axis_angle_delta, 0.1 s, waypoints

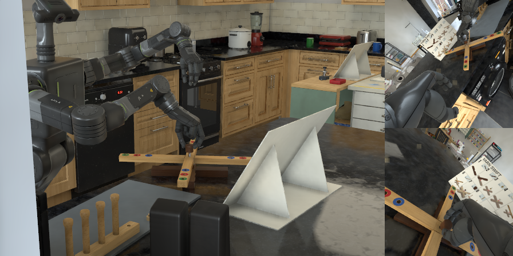R 532 -18 108, 2 0 -100, 99 17 2, 20, tips 15 30 124, 24 64 125, 6 66 125, -10 43 56, -22 42 51. L 407 404 250, 0 -1 -100, -71 71 -1, 49, tips 15 -15 124, 24 -79 125, 7 -79 126, -10 -40 66, -21 -39 59. Camera 1015 -1695 625, -26 93 -25, 96 27 1

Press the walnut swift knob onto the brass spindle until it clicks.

right position: -0.2 0.1 -0.4; rotation: -1.00 -0.08 0.01 2.2; gripper: 0.6; thumb: 0.1 2.1 -0.7; index: -0.2 -0.9 -0.3; middle: -0.1 -1.2 -0.5; ring: 0.0 -0.1 0.0; little: 0.1 -0.2 0.1
left position: 0.0 0.0 0.0; rotation: 0.34 -0.32 -0.88 0.2; gripper: 5.1; thumb: 0.0 0.1 0.0; index: 0.0 -0.1 0.0; ring: 0.0 0.0 0.0; little: 0.0 0.0 0.0
